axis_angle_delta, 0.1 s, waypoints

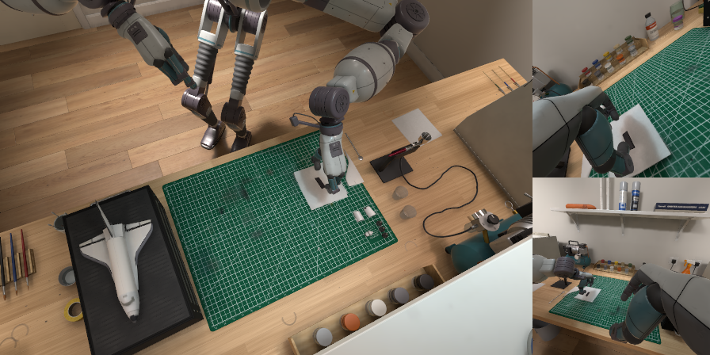R 483 156 304, -23 47 -86, 72 67 18, 35, tips 21 20 153, 22 96 155, 9 54 93. L 490 587 48, 2 1 -100, -74 -68 -2, 31, tips 24 -23 135, 24 -94 137, 8 -54 93. Camera 965 512 904, -43 -10 -90, -35 93 7

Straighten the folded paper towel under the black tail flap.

right position: 0.1 0.0 -0.1; rotation: 0.70 -0.24 0.67 0.3; gripper: 3.5; thumb: 0.0 0.0 0.0; index: 0.0 0.0 0.0; middle: 0.0 0.0 0.0
left position: 0.0 0.0 2.9; rotation: -0.24 0.97 -0.10 0.6; gripper: 3.1; thumb: 0.0 0.0 0.0; index: 0.0 0.0 0.0; middle: 0.0 0.0 0.0
